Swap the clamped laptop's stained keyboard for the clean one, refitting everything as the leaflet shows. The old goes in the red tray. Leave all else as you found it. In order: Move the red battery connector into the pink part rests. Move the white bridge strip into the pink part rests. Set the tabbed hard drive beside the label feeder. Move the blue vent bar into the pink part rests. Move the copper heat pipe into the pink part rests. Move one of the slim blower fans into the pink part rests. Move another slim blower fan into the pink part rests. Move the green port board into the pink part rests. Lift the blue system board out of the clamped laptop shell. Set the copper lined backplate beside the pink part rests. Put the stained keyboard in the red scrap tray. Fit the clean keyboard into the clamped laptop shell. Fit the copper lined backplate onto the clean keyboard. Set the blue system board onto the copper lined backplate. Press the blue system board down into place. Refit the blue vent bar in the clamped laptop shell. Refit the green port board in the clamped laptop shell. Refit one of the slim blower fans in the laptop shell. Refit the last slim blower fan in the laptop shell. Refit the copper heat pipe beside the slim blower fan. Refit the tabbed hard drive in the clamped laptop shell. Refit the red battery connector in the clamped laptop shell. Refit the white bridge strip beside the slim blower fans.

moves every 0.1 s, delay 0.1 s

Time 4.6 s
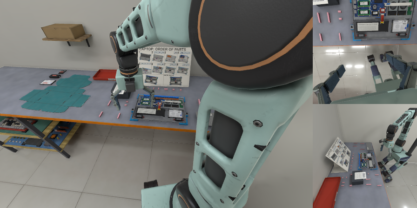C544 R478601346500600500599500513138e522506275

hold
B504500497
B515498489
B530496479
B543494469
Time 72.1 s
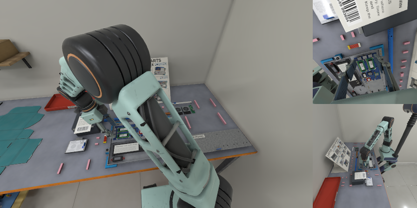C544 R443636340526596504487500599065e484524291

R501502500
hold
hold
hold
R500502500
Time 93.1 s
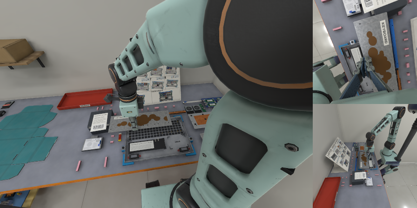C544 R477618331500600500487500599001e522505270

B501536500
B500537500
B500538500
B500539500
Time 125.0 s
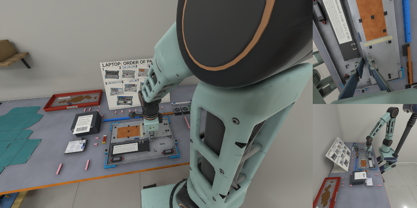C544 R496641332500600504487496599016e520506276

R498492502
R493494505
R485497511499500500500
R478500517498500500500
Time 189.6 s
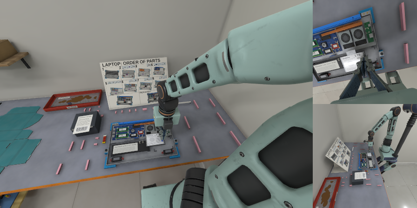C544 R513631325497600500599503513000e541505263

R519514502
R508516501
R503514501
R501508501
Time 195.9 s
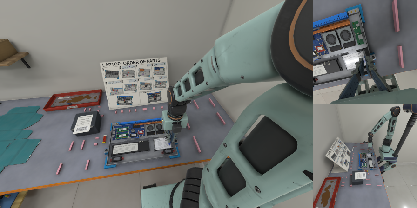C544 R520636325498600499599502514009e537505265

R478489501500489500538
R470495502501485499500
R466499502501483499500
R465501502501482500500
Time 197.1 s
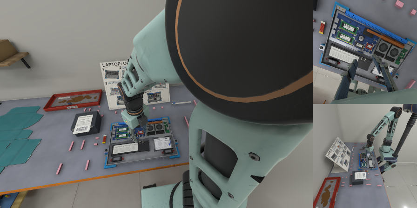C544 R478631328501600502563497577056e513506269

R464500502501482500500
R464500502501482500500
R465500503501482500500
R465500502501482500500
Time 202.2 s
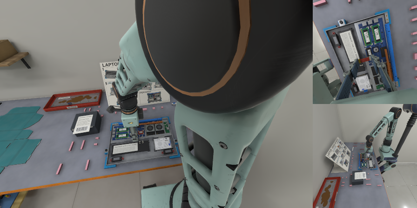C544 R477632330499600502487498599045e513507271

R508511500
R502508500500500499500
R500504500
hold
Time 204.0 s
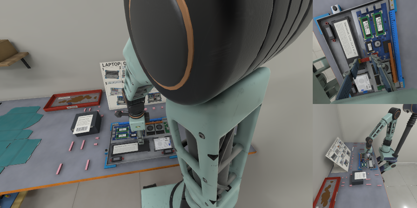C544 R482639330500600500487500599045e510508274

hold
hold
hold
R500499500
R500498500
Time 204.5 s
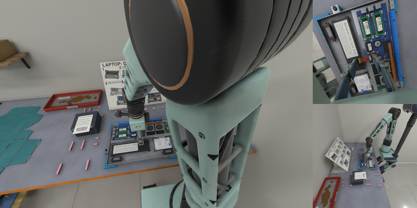C544 R482639330500600500487500599055e510508274

R500496500
R499495500
R499496500
hold
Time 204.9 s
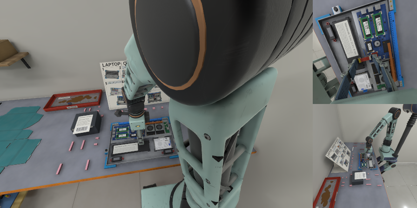C544 R482637330500600500487500599055e511507273

hold
R500500500500500500474
hold
hold
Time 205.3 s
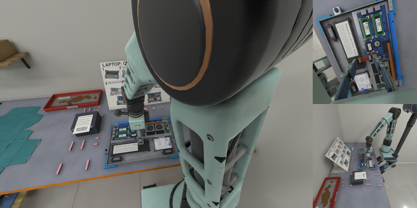C544 R482637330500600500487500599050e512507273

hold
hold
hold
hold
R500502500
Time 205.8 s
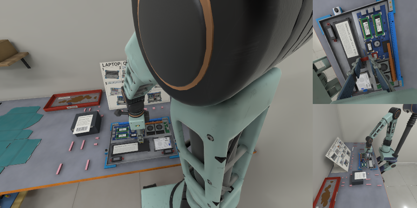C544 R482637330500600500487500599029e512507273

R500503500
R500506499
R500509500
R500512500
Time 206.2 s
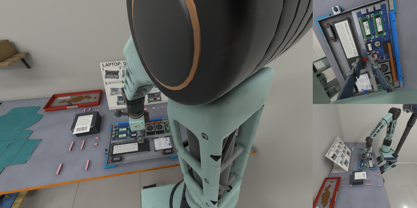C544 R482638330500600500487500599029e510508274

R500516500
R500518500
R500519500e486506504
Re486506504
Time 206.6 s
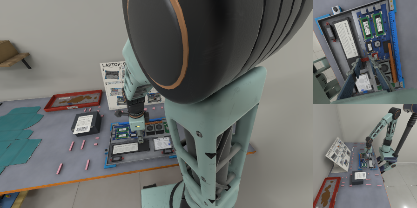C544 R482639331500600500487500599030e509508275

hold
hold
R500516499
R500512499500500500503
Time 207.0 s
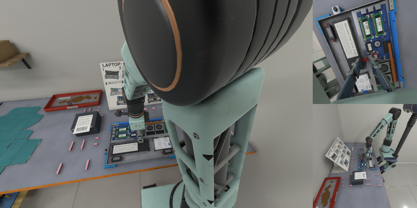C544 R482639331500600500487500599030e508508275

R500503499
R501492500
R504482505
R508478512
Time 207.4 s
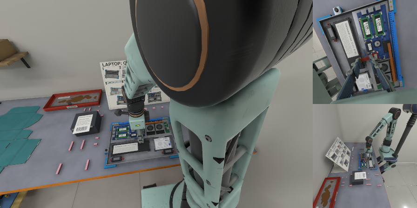C544 R483634331500600500487500599033e513507272

R516486522
R524494532500500500478
R529499539
R531500543
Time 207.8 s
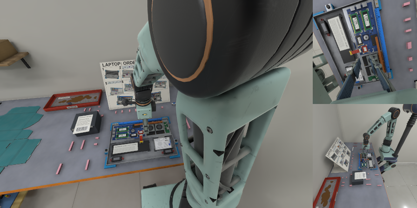C544 R492631343499600500487500599025e512508276

R532501544501500499500
R533501543e485511527
R533501544e487513530
R532501544e491514532
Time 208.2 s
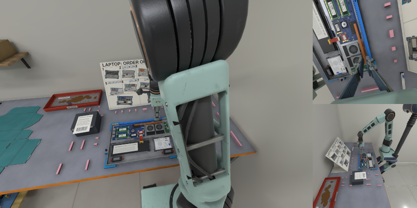C544 R505631360500600500487500599011e508511285

R532501543
R532500543
R531500543
R532500544
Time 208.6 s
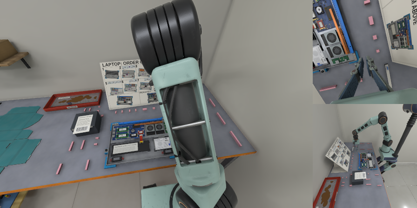C544 R519631378500600500487500599011e506518300

R530501542
R529503538
R522508530e506519526
R515513520e503516520
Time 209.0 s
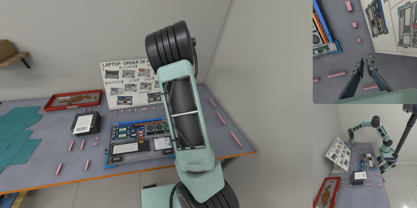C544 R533632397500600500487500599011e510529319

R508515511e501511512
R502514504
R500509500
R500505499
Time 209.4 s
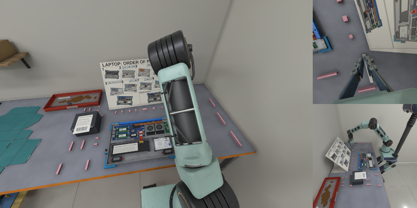C544 R535637400500600500487500599011e510533323

R500502500
hold
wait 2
R500502500
R500504500
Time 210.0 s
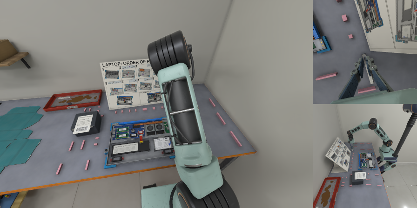C544 R535638400501600500487500599011e510533323

R499507500
R499508500
R499506500
R500504500
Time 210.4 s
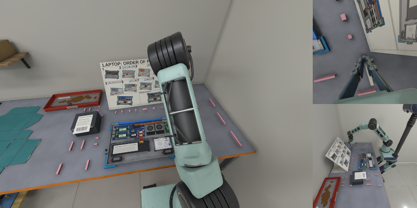C544 R535641400501600500487500599011e510534324

hold
hold
R500500500500500500489
hold
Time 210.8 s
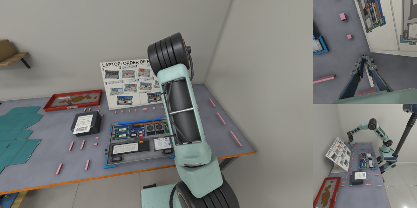C544 R535642400501600500487500599011e510534324

hold
hold
hold
hold
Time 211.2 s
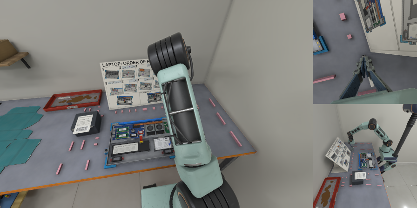C544 R535642400501600500487500599000e510534324

R500497500
R500493500
R500485500
R499478499
R495477495
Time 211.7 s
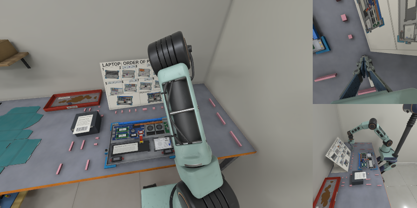C544 R535638399501600501487500599000e510533323

R490480489
R481488478e490484478
R472495468e486482472
R466499462e487481468
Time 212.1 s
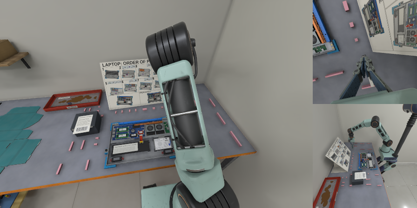C544 R530630394500600501487499599000e508527315

R465499461
R464500460
R464500459
R464500459
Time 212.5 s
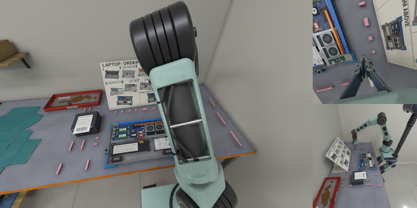C544 R513630376501600501487499599000e504516297

R464499459499499500500
R464500459
R465501460e501491473
R468504464
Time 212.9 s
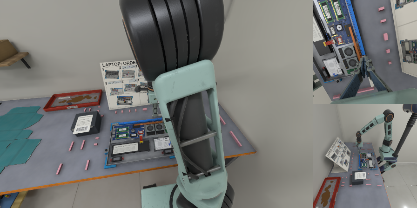C544 R499630360501600501486499599000e505512287

R473507470
R482511481
R491513490
R497510497
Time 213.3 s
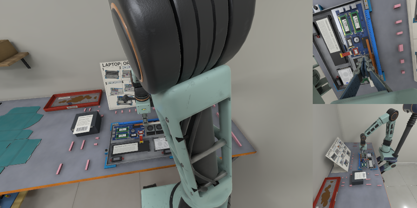C544 R487633348501600501486499599000e505510280

R500505499
hold
hold
hold
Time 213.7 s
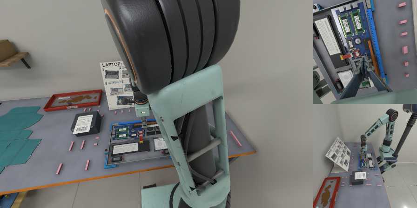C544 R486636347501600500486500599000e503511281

R500501500
R500503500
R500506500
R500508500
R500509500
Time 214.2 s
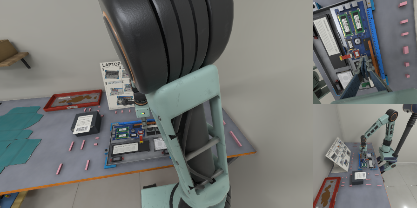C544 R486638347501600500486500599000e503511281

R500510500
R501511500
R501514500499500500500
R501516500
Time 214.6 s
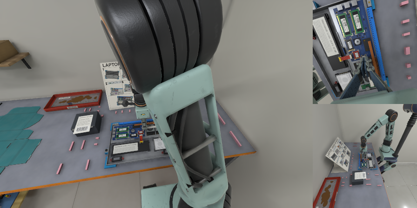C544 R486639348500600500486500599000e501512284

R501517500
hold
hold
R501514500
R501512500
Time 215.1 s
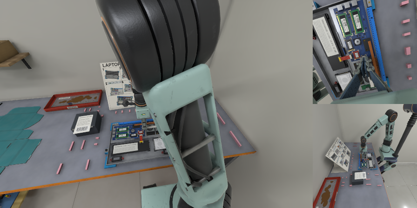C544 R486640348499600500486500599000e501512284

R501508500
R501504500
R501503500
R501501500500500499510
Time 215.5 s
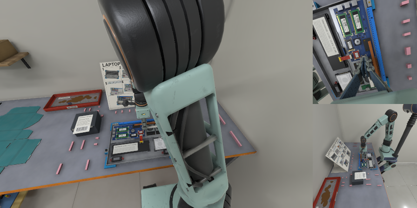C544 R486639347499600500486500599000e502512283

R501501500500500499505
hold
hold
hold
